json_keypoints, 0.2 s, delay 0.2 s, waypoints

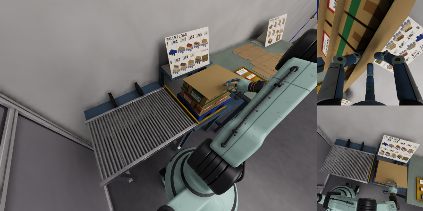R 264 -524 199, 81 -1 -59, 59 -1 81, 26, tips 0 -23 146, 17 10 145, -17 10 145. Base. Head -31 55. Camera 32 173 748, 49 -30 -82, -52 -85 0
{"arm": {"points": [166.8, -522.9, 269.7, 249.8, -524.2, 180.1, 277.2, -524.4, 217.3], "thumb": [0.0, -23.3, 146.3], "index": [17.4, 9.9, 145.2], "middle": [-17.2, 10.0, 145.4]}, "base": [0.0, 0.0, 0.000], "head": [-0.546, 0.959]}

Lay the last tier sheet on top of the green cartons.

{"arm": {"points": [200.1, -523.9, 297.7, 236.7, -524.3, 177.3, 299.2, -525.1, 220.1], "thumb": [0.0, -34.0, 146.6], "index": [28.9, 16.6, 146.2], "middle": [-29.1, 16.7, 146.4]}, "base": [-0.2, -0.4, 0.000], "head": [-0.546, 0.953]}
